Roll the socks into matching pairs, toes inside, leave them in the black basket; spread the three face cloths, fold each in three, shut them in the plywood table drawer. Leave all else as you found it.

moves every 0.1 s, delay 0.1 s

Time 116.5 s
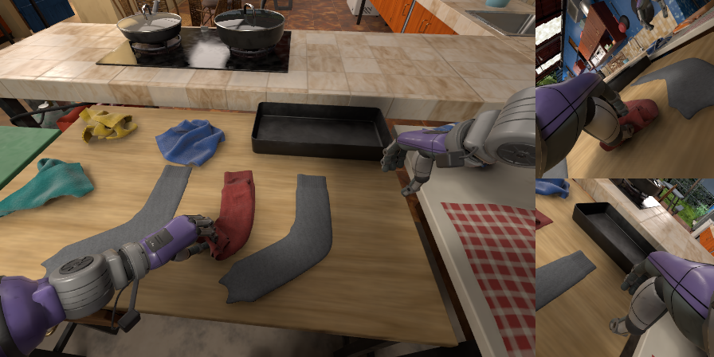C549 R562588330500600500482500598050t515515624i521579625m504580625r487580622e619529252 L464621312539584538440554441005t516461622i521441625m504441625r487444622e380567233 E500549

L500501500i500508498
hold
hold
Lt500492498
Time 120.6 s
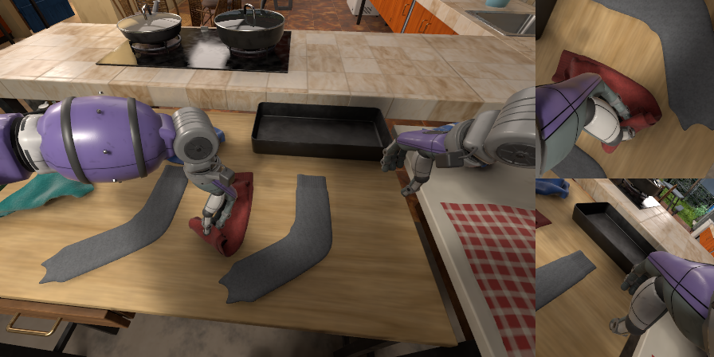C549 R562588330500600500482500598050t515515624i521579625m504580625r487580622e619529252 L467613316466578448456438435007t515465624i521443626m504443625r488449622e407541292 E500549

L503500506493495505500
L503501506493495505500
L503501506494495504500
L503501506495494503500
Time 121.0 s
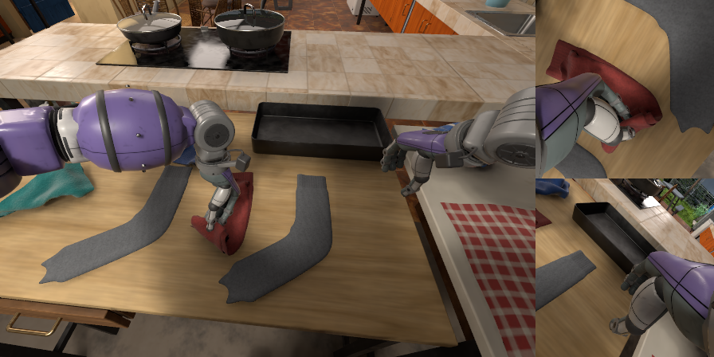C549 R562589330500600500482500598050t515515624i521579625m504580625r487580622e619529252 L468613318465568435467426441007t515465624i521443626m504443625r488449622e416542297 E500549

L504501507497492502500
L504502508497492501500
L504503508498492501500
L504503508498492501500
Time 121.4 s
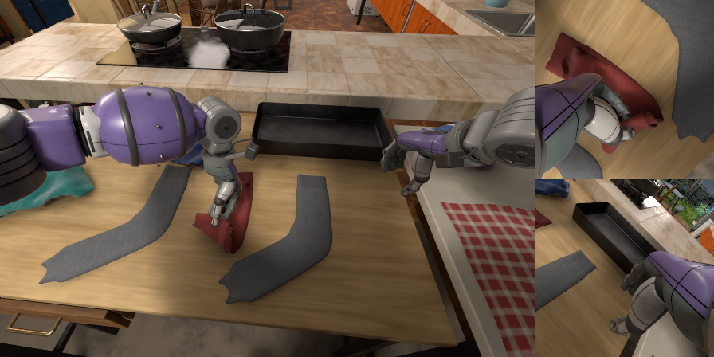C549 R562588330500600500482500598050t515515624i521579625m504580625r487580622e619529252 L470613321470563428475423442007t515465624i521443626m504443625r488449622e420543298 E500549

L504503508498493501500
L505503508498493501500
L505505509498493501500
L505506509498494500500
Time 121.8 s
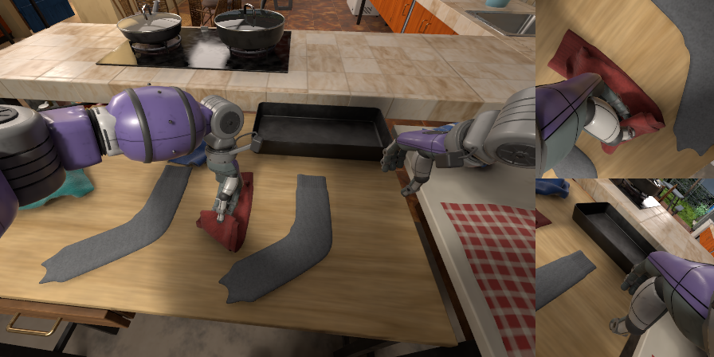C549 R562588330500600500482500598050t515515624i521579625m504580625r487580622e619529252 L472615325479560423484420442007t515465624i521443626m504443625r488449622e425546300 E500549

L505506508499495500500
L505506508499496501500
L503504505499497500500
L501502501500499500500
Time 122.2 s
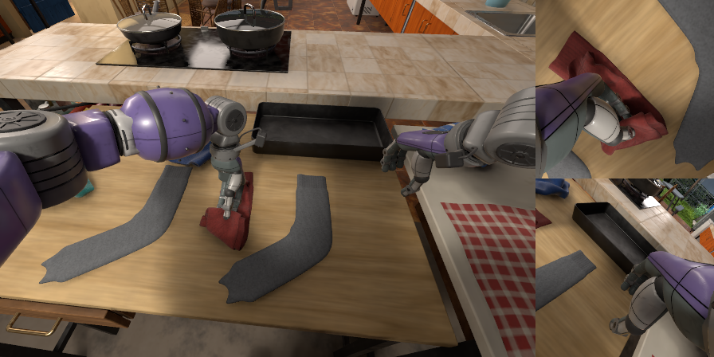C549 R562588330500600500482500598050t515515624i521579625m504580625r487580622e619529252 L474617328484558420489419443007t515465624i521443626m504443625r488449622e429547301 E500549

hold
hold
hold
L500499501
L500498502t500501500i500499500m500498500r500497500
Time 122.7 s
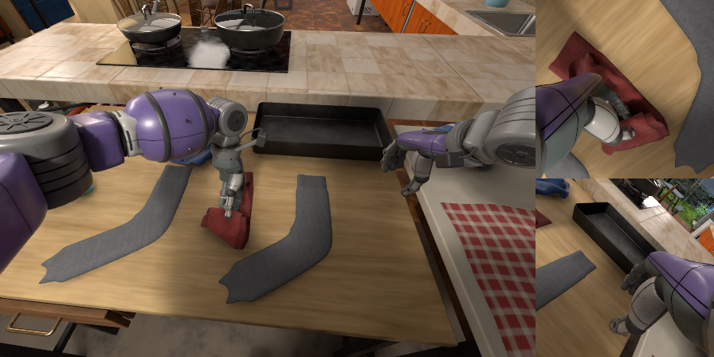C549 R562588330500600500482500598050t515515624i521579625m504580625r487580622e619529252 L475618328485558420489419443007t515465624i521443626m504443625r488449622e430548301 E500549

L500497502t500503500i500495500m500495500r500491500
L500497501t500505500i500493500m500493500r500489500
L501498501r500491500
L500498501t500503500r500494500
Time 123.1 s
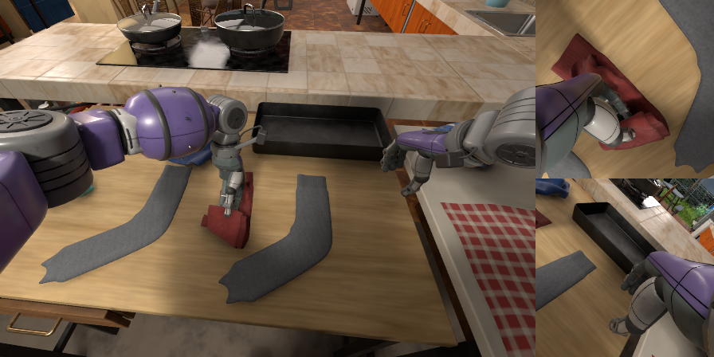C549 R562588330500600500482500598050t515515624i521579625m504580625r487580622e619529252 L475616329485558420489419443014t515468624i521439626m504438625r488441622e430547301 E500549

hold
hold
hold
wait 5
L501497504503500499500
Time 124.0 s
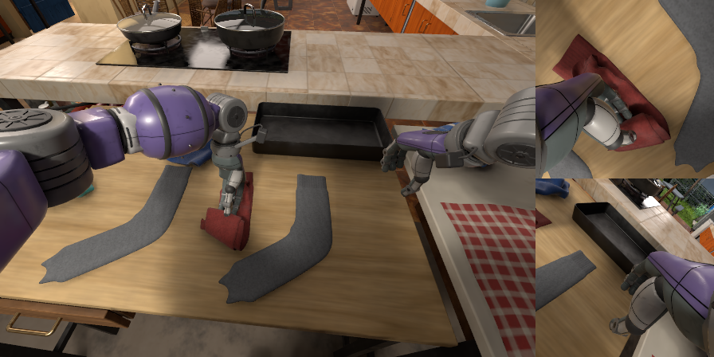C549 R562588330500600500482500598050t515515624i521579625m504580625r487580622e619529252 L475616329485558420489419443020t515471624i521436626m504436625r488435622e430547301 E500549

L502495508507501498500
L502494508509501498500e492490501
L502494506510501498500
L501493503511501498500
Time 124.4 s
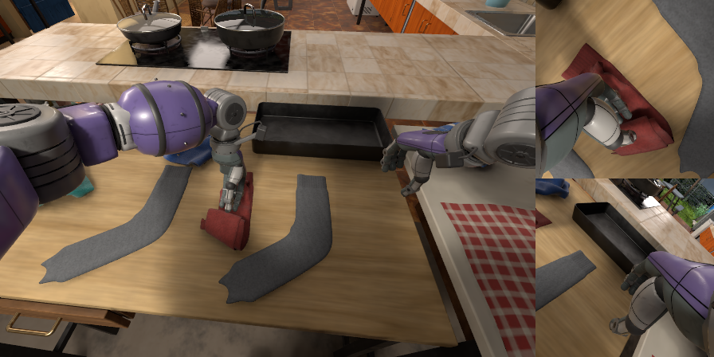C549 R562588330500600500482500598050t515515624i521579625m504580625r487580622e619529252 L475614332485565426487424436020t515471624i521436626m504436625r488435622e428544301 E500549

L500493500513501497500
L499493498513502497500
L499492498514502497500
L500493498514501497500
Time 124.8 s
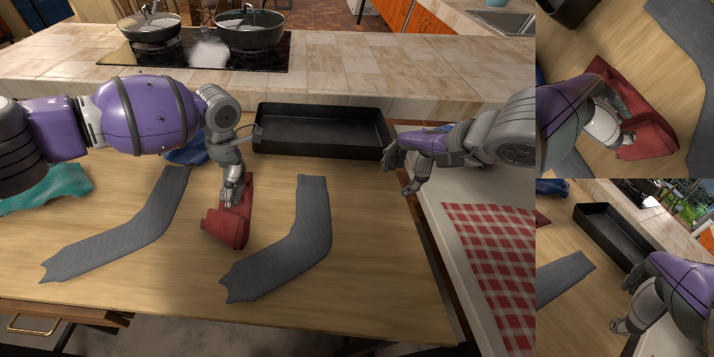C549 R562588330500600500482500598050t515515624i521579625m504580625r487580622e619529252 L475611333486580442482440422020t515471624i521436626m504436625r488435622e417540298 E500549

L500494496514501496500
L499494496515501496500
L498495496516502496500
L499497495516502496500e482498489
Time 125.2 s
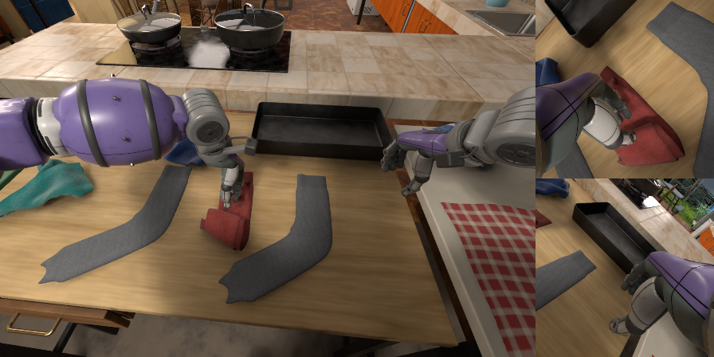C549 R562588330500600500482500598050t515515624i521579625m504580625r487580622e619529252 L475609332490592462478461411020t515471624i521436626m504436625r488435622e408539293 E500549

L499498494515501496500e482499488
L498498493515501496500
L498499491515502496500
L497500488514502496500
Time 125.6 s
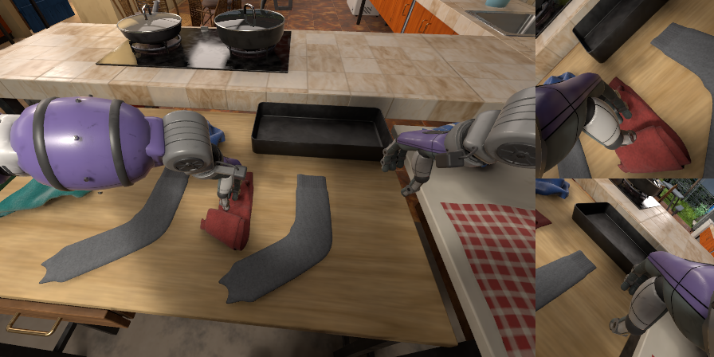C549 R562588330500600500482500598050t515515624i521579625m504580625r487580622e619529252 L475608331495598482474482405020t515471624i521436626m504436625r488435622e402539289 E500549

L497500487514501495500
L497500486513501496500
L497500486512501496500
L497500488511501497500
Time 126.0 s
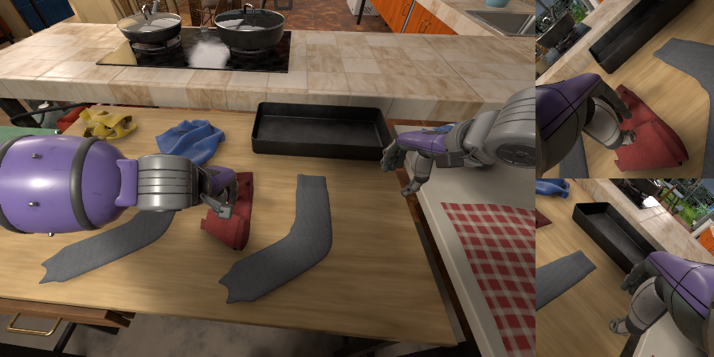C549 R562588330500600500482500598050t515515624i521579625m504580625r487580622e619529252 L474608326501600503472504404020t515471624i521436626m504436625r488435622e395543282 E500549

L497500488511501497500
L498500489510501497500
L498500491507501498500e494505491
L499500495504501499500e497501496
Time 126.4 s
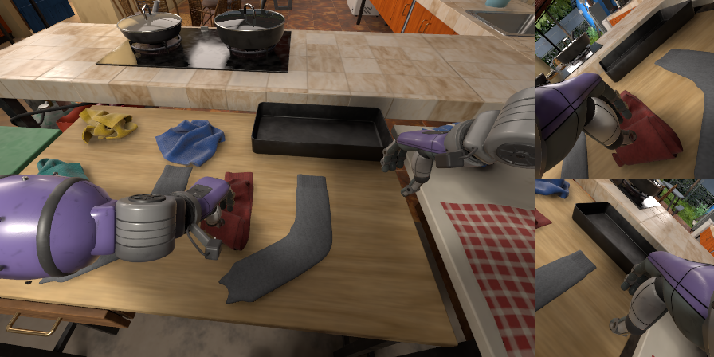C549 R562588330500600500482500598050t515515624i521579625m504580625r487580622e619529252 L473608321507598520471521407020t515471624i521436626m504436625r488435622e390548275 E500549

hold
hold
hold
L500501497501500500500t500505500i500495500m500495500r500495500
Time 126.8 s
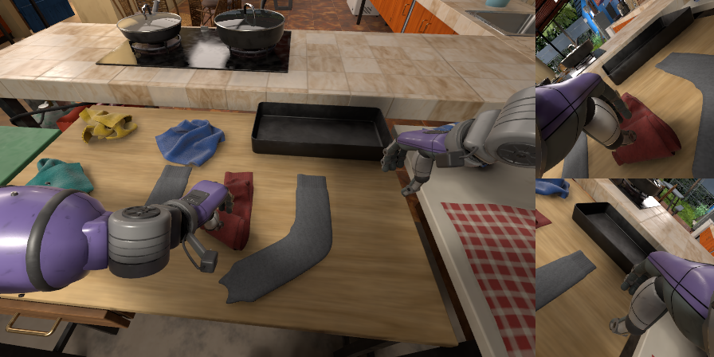C549 R562588330500600500482500598050t515515624i521579625m504580625r487580622e619529252 L473608320508597523470524408020t515471624i521436626m504436625r488435622e389548274 E500549

L499502494502501499500t500511500i500489500m500489500r500490500
L499503492502502499500t500513500i500487500m500488500r500488500
L499504492502502499500t500509500
L499505493502502499500
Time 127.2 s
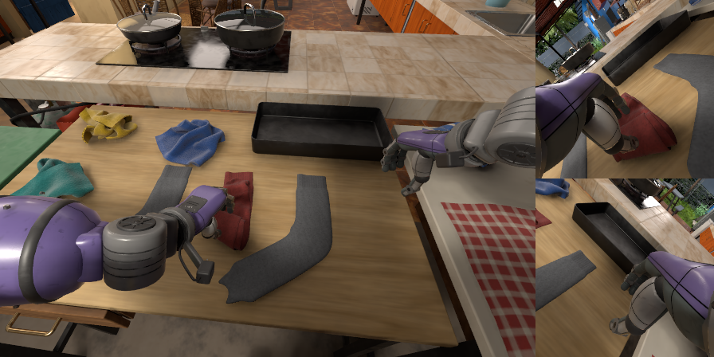C549 R562588330500600500482500598050t515515624i521579625m504580625r487580622e619529252 L473608317509596526469527409043t515482624i521424626m504424625r488424622e388549272 E500549

L499506494503502499500
L499506494504502499500
L500507495503503499500
L500508496503503498500
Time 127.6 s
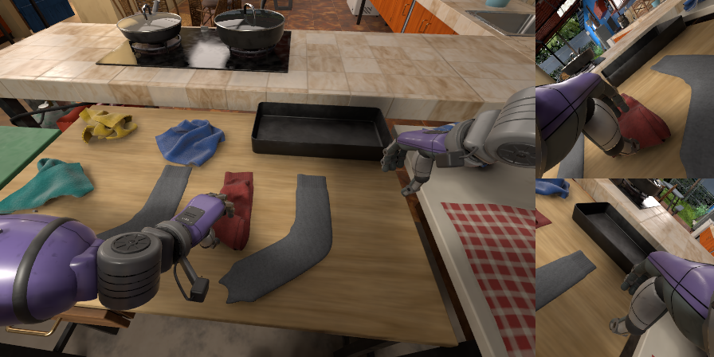C549 R562588330500600500482500598050t515515624i521579625m504580625r487580622e619529252 L472611315511595530466532411047t515484624i521422626m504422625r488422622e386552269 E500549

L500510497503503498500
L500511499503502499500
L500512501501501500500
L501513502e504503504
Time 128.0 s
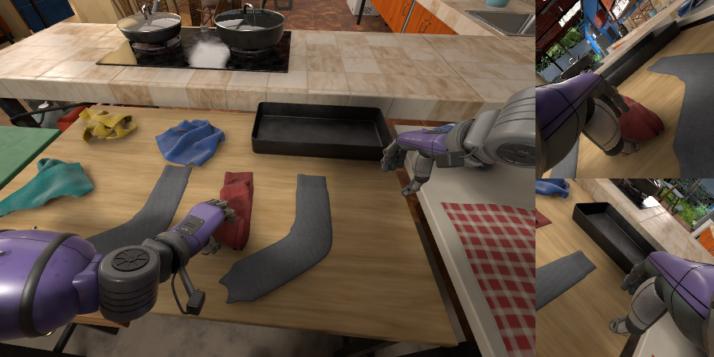C549 R562588330500600500482500598050t515515624i521579625m504580625r487580622e619529252 L472615314514593533464536414047t515484624i521422626m504422625r488422622e385554266 E500549

L502511504499500501500
L502508504497500501500
L501505503496500501500
L501503502496500502500
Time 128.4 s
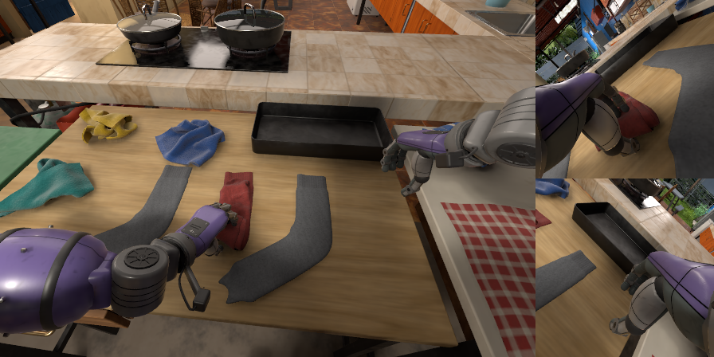C549 R562588330500600500482500598050t515515624i521579625m504580625r487580622e619529252 L473620315513594530463533413047t515484624i521422626m504422625r488422622e387556268 E500549

L501502502496500502500
L500502502496500502500
L500502501497500501500
L500502501497500501500
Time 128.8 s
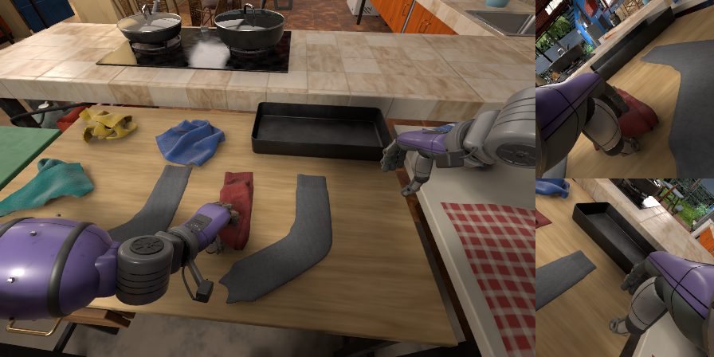C549 R562588330500600500482500598050t515515624i521579625m504580625r487580622e619529252 L473621316511596525462527411047t515484624i521422626m504423625r488422622e388554271 E500549

L500501501498500501500
L500501501499500501500m501499501
hold
hold
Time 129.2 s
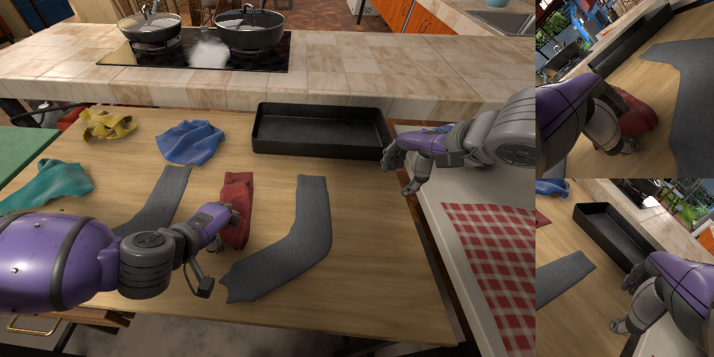C549 R562588330500600500482500598050t515515624i521579625m504580625r487580622e619529252 L473621316509597522462524411047t515484624i521422626m504422626r488422622e389554272 E500549

hold
L500501501501500499500t500497500i500504500m500503500r500503500
L501501502502500499500t500491500i500509500m500509500r500509500
L501501502503500499500t500488500i500513500m500513500r500512500
L501501502504500498500t500489500i500513500m500513500r500513500
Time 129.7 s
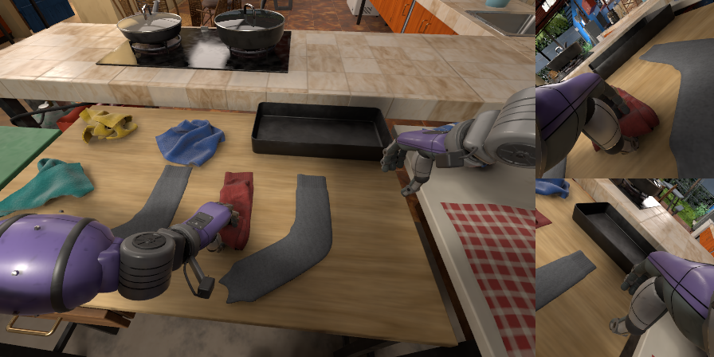C549 R562588330500600500482500598050t515515624i521579625m504580625r487580622e619529252 L474621317510596524462526411036t515479624i521428626m504427626r488428622e389554271 E500549

L500501502504500498500t500490500i500507499m500506499r500506500
L500501501504500498500t500496500i500505499m500506499r500505500
L501501501504500498500t499496500
L501501502505500498500t500497498i499504499m500503499r500507499
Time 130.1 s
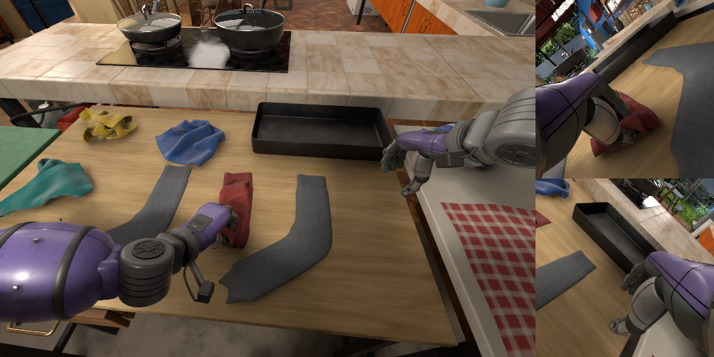C549 R562588330500600500482500598050t515515624i521579625m504580625r487580622e619529252 L474621318513594530463533413018t516470625i521438625m504436626r487437622e389556270 E500549

L501501502506500498500t500490497i499507499m500504499r500507499
L500502502506500497500t501486495i499510497m500505498
L500502502507500497500i500508498
L500501502508500496500t501490497
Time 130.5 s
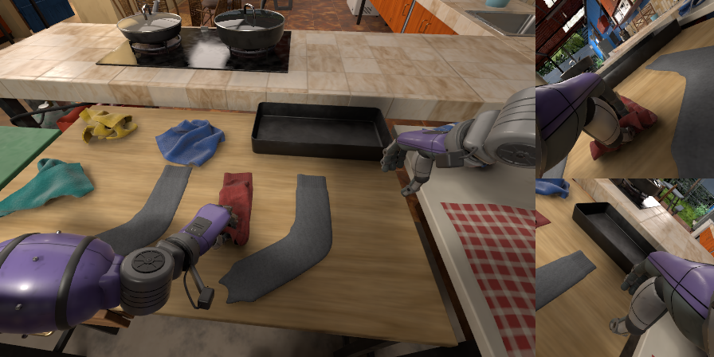C549 R562588330500600500482500598050t515515624i521579625m504580625r487580622e619529252 L474621319516591538464542416009t516465623i521442625m504440625r487443622e388559268 E500549

L500501502510500495500r500502500e500508494
L501502502511500495500r500502500
L501502501507500497500
Lt500492498r500502500
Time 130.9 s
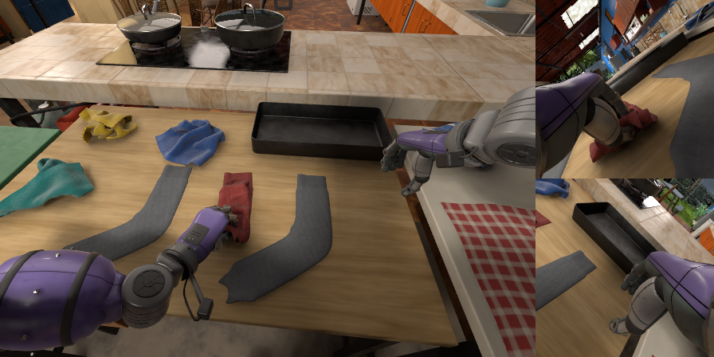C549 R562588330500600500482500598050t515515624i521579625m504580625r487580622e619529252 L475621320522583551467555424009t516465623i521441625m504440624r487443622e388563265 E500549

Lt500494498i499506498
Lt500494499m500502500
Lt500495499i500505499
Lt500496499
Lt500497500i500505499r501502499
Lt499499500i500504499m500501500r501503499
L500500500498500500500t499499500i499503499
L500500500497500501500
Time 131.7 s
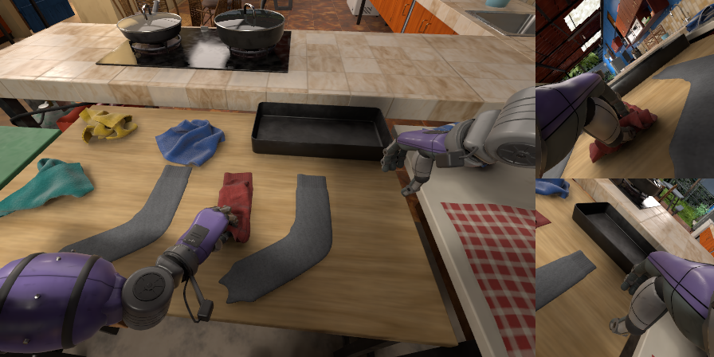C549 R562588330500600500482500598050t515515624i521579625m504580625r487580622e619529252 L475621320522583551467556424010t516466624i521441626m504440625r488445622e388563264 E500549

L501500501497500502500t499499500
L501499501496500502500
L500499501495500502500
L500499501495500502500
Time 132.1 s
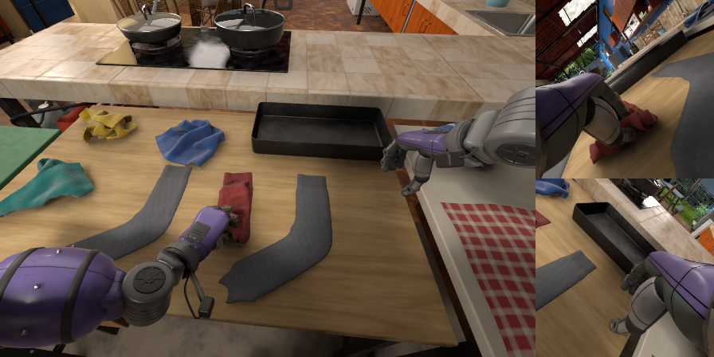C549 R562588330500600500482500598050t515515624i521579625m504580625r487580622e619529252 L475621320520586547466551421012t516468625i521442626m504441625r488445622e388562266 E500549

L500499500495500502500
L500499501495500502500
L500499501495500502500r500502500
L501499501495500502500
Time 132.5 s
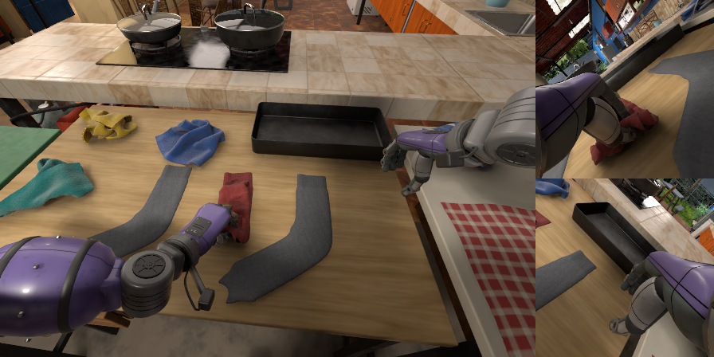C549 R562588330500600500482500598050t515515624i521579625m504580625r487580622e619529252 L475620320517590540465544417012t516468625i521442626m504441625r488446622e388559267 E500549

L500499501494500502500i500502500
L500498501494500503500
L500498501494500503500
L501498501494500503500m500501500r500502499
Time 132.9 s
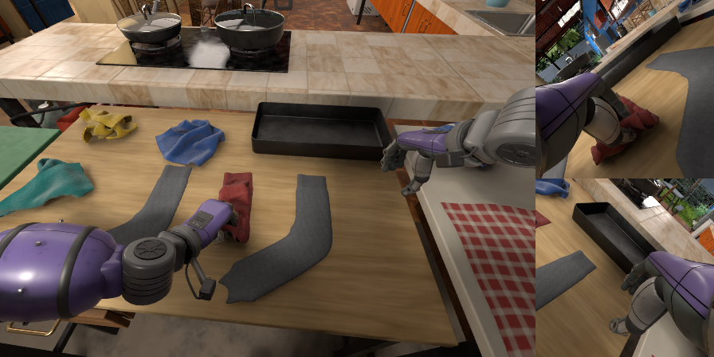C549 R562588330500600500482500598050t515515624i521579625m504580625r487580622e619529252 L475620320514594532463535414012t516468625i521442626m504441625r488446622e389557270 E500549

L501498500494500503500
L501498500493500503500
L500498501493500503500m500501500
L500498502493500503500i500502499
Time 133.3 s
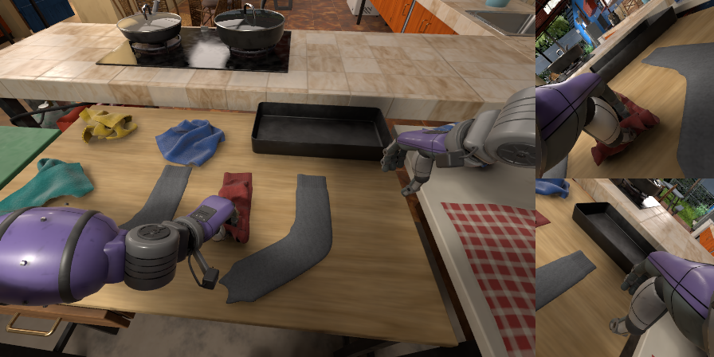C549 R562588330500600500482500598050t515515624i521579625m504580625r487580622e619529252 L475619320510597523462525411012t516468625i521442626m504441625r487447622e390554273 E500549

L500498501493500503500e504489510
L501498501493500503500
L501498502493500503500
L500497502493500503500
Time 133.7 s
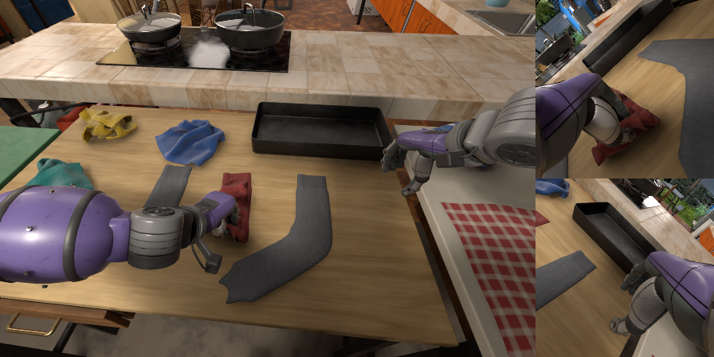C549 R562588330500600500482500598050t515515624i521579625m504580625r487580622e619529252 L475618320506599513461514409011t516468625i521442626m504442625r487447622e392549277 E500549

L500497501492500503500i500502500
L501497501492499503500
L501497502492499503500
L501497502492499503500r500502500
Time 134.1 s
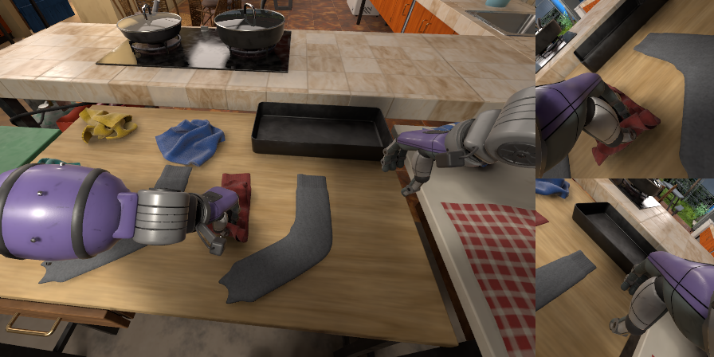C549 R562588330500600500482500598050t515515624i521579625m504580625r487580622e619529252 L475617320501600501461502408011t516468625i521442626m504442625r487447622e394545281 E500549

L500497502492499503500i500502499
L500496502492499503500e509488510
L501496503492499504500
L501496503493499504500
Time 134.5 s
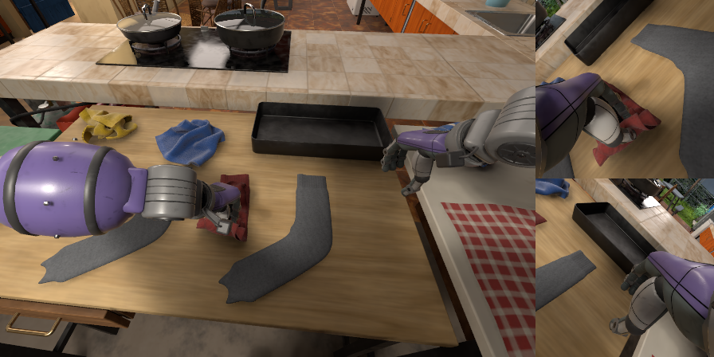C549 R562588330500600500482500598050t515515624i521579625m504580625r487580622e619529252 L475616320497599489463489408011t516468625i521443626m504442625r487448622e397541285 E500549

L501497503492499503500
L501497503493499503500
L501497501496500502500
L500499500
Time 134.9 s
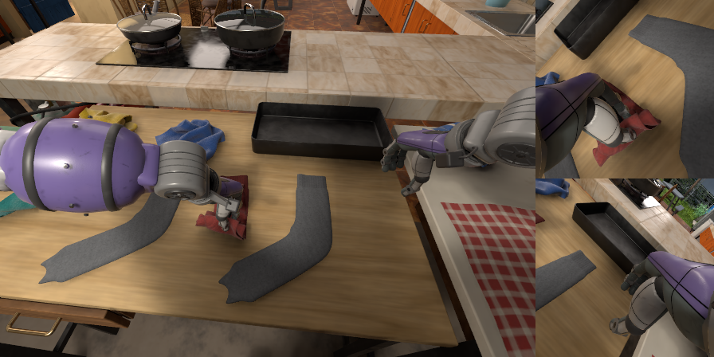C549 R562588330500600500482500598050t515515624i521579625m504580625r487580622e619529252 L475614321492597478465476409011t516468625i521443626m504442625r487448622e401538289 E500549

hold
hold
hold
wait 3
L500499501496499501500
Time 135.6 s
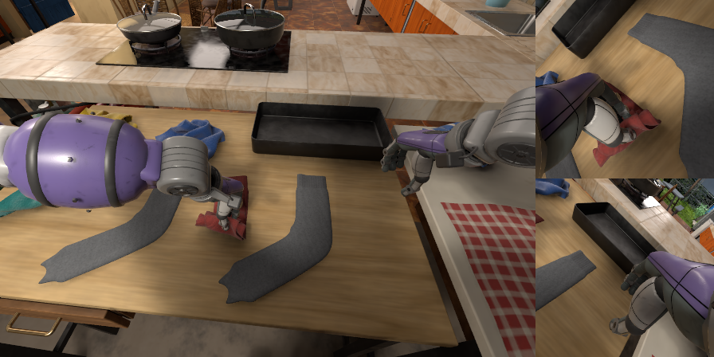C549 R562588330500600500482500598050t515515624i521579625m504580625r487580622e619529252 L475614321491597477465475410011t516468625i521443626m504442625r487448622e402538289 E500549

L501498503493499503500
L501497504492499503500
L501497504492499503500
L501498503492499503500
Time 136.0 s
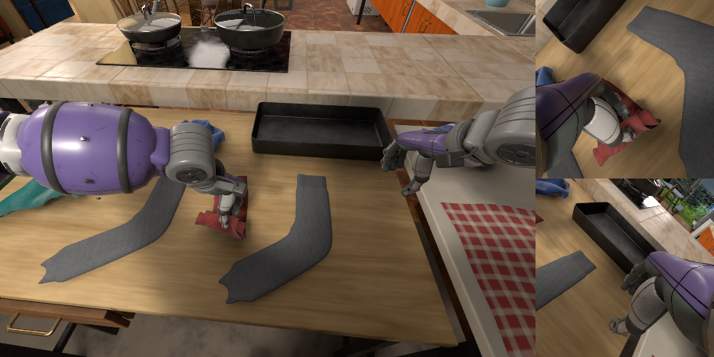C549 R562588330500600500482500598050t515515624i521579625m504580625r487580622e619529252 L475613322488594467467465412011t516468625i521443626m504442625r487448622e404537291 E500549

L501499503492499503500
L501500503492498503500e512495508
L501500503492498503500
L501500504493498502500
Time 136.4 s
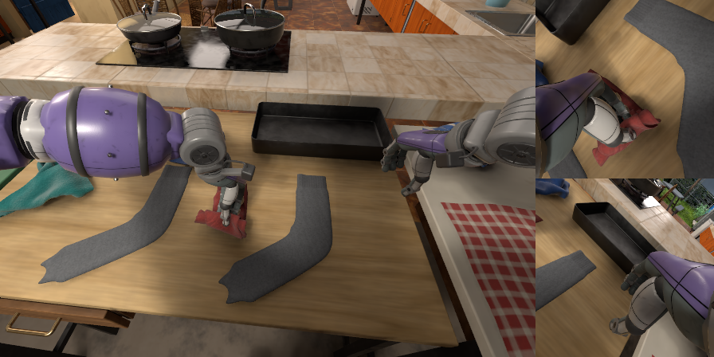C549 R562588330500600500482500598050t515515624i521579625m504580625r487580622e619529252 L476612323485588456471453417011t516468625i521443626m504442625r487448622e409535294 E500549

L501500504493497502500
L500500504493497502500
L501500504493497502500
L501500504493497502500
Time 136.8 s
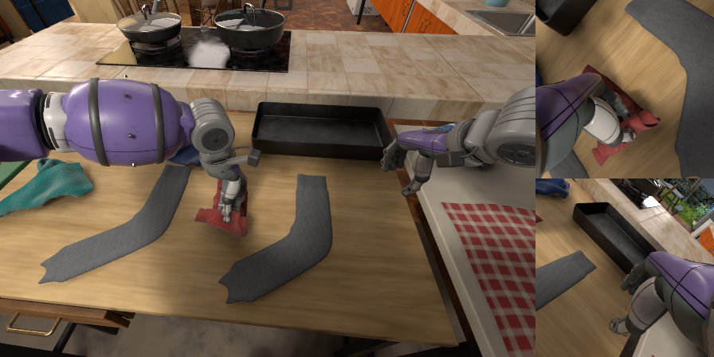C549 R562588330500600500482500598050t515515624i521579625m504580625r487580622e619529252 L476612324484582446476443421011t515468625i521443626m504442625r487448622e413535297 E500549

L501500504493498502500
L501500505493498502500
L501501505493498502500
L501501505493497502500
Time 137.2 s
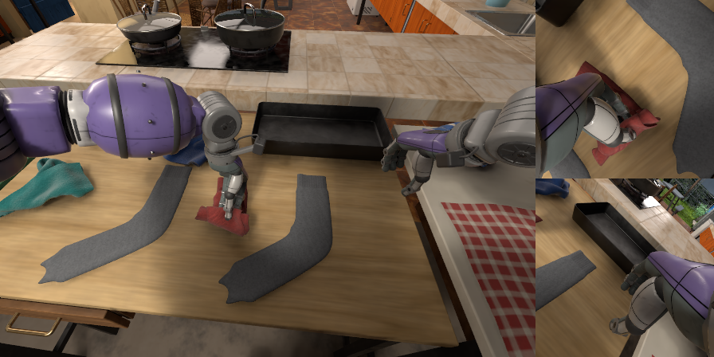C549 R562588330500600500482500598050t515515624i521579625m504580625r487580622e619529252 L476612325484576436480435427011t515468625i521443626m504442625r487448622e418536299 E500549

L501501505494497502500
L501501505494498502500
L501500505494498502500
L501500506495497502500
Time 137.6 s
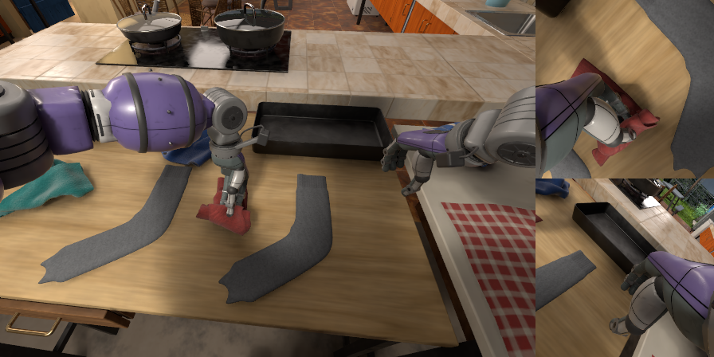C549 R562588330500600500482500598050t515515624i521579625m504580625r487580622e619529252 L477612327485568429485427433011t515468625i521443626m504442625r487448622e424538301 E500549

L501501506496496501500
L501502507497495500500
L501502508498495500500
L501502509498495501500
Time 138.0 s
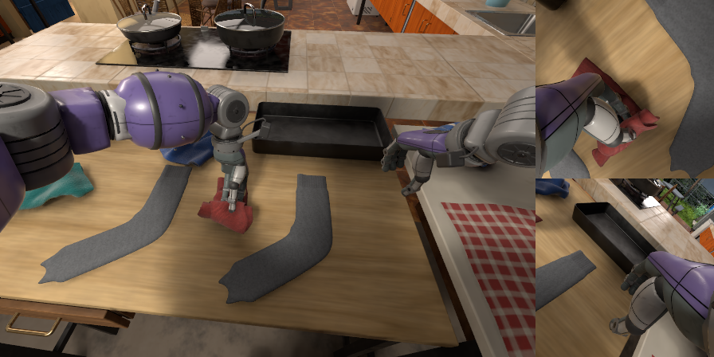C549 R562588330500600500482500598050t515515624i521579625m504580625r487580622e619529252 L477612330489564424490423437011t515468625i521443626m504442625r487448622e428540302 E500549

L502502510498495501500
L502503510498495500500
L502504510498496500500
L501505510498496501500
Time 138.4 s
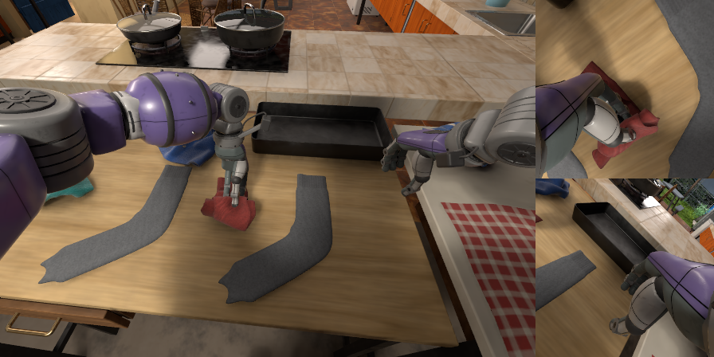C549 R562588330500600500482500598050t515515624i521579625m504580625r487580622e619529252 L478613334494561421495421439011t515468625i521443626m504442625r487448622e433542303 E500549

L502505510498496501500
L502506510498496500500
L502506509499497500500
L501504506
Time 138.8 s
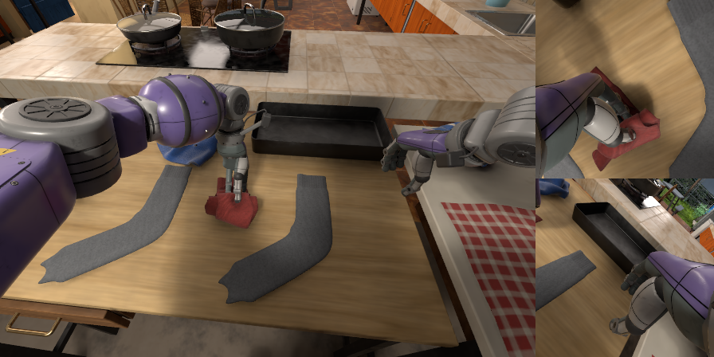C549 R562588330500600500482500598050t515515624i521579625m504580625r487580622e619529252 L479616338499558419499419442011t515468625i521443626m504442625r487448622e440545303 E500549

L500501502500499500500
hold
hold
hold
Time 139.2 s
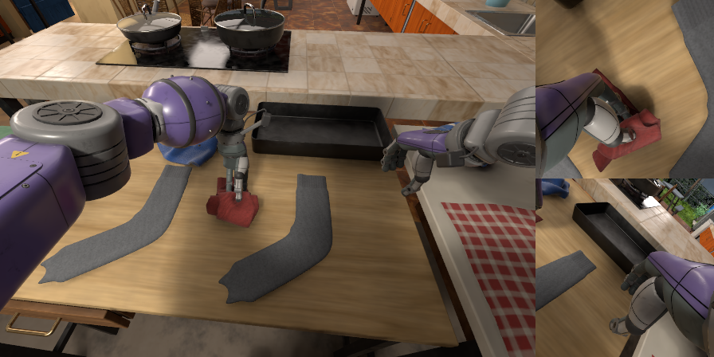C549 R562588330500600500482500598050t515515624i521579625m504580625r487580622e619529252 L479616339500558419500419442011t515468625i521443626m504442625r487448622e443546303 E500549

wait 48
L500499501
L500498501t500498499i500499500m500499500r500498500
L501497501t500501500i500495500m500496500r500491500
L500498501t500503500i500493500m500493500r500488500
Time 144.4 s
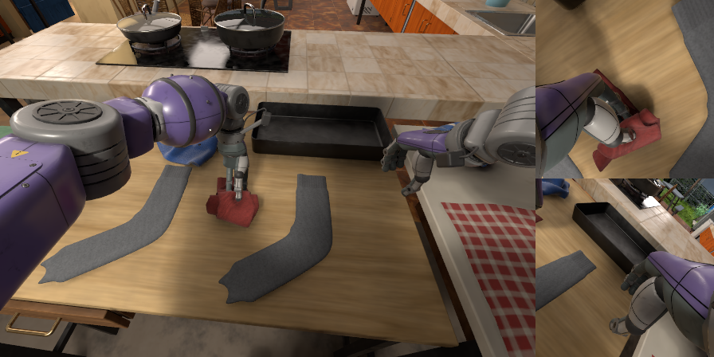C549 R562588330500600500482500598050t515515624i521579625m504580625r487580622e619529252 L479616340500558419500419442012t515468625i521442626m504441625r487447622e443546303 E500549

L500498501t500503500i500493500r501492499
L500498501i500496500r500494499
L500498501
hold
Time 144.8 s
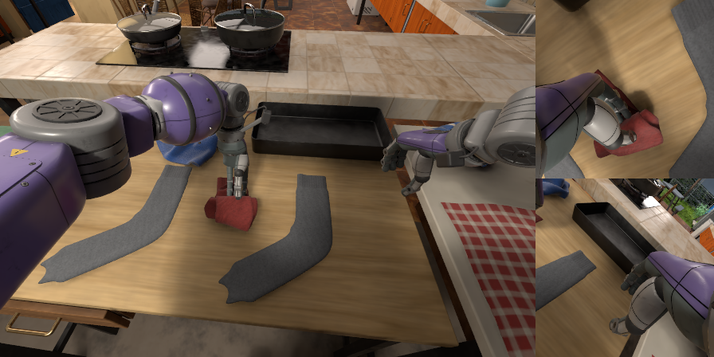C549 R562588330500600500482500598050t515515624i521579625m504580625r487580622e619529252 L479615340500558419500419442022t515471625i521434626m504435625r488436621e443545303 E500549

hold
hold
hold
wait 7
L500498504503500500500
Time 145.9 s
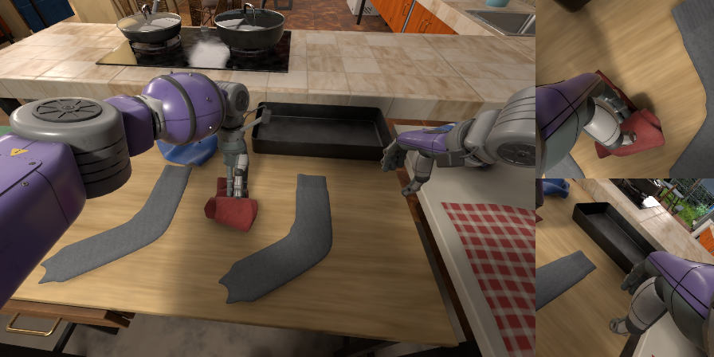C549 R562588330500600500482500598050t515515624i521579625m504580625r487580622e619529252 L479615340500558419500419442022t515471625i521434626m504435625r487434621e443545303 E500549

L500496508507501500500
L500494509510501500500e487487501
L500493507511500499500
L500492503512501499500
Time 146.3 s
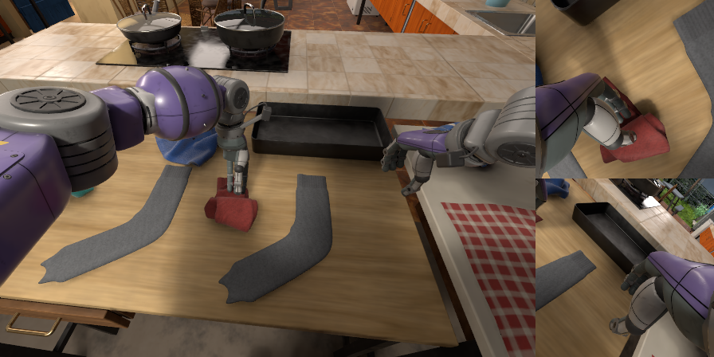C549 R562588330500600500482500598050t515515624i521579625m504580625r487580622e619529252 L480613344499567426499426433022t515471625i521434626m504435625r487434621e440542304 E500549

L500493500512502499500
L500492498513503499500
L500492497514504499500
L500492497515504499500
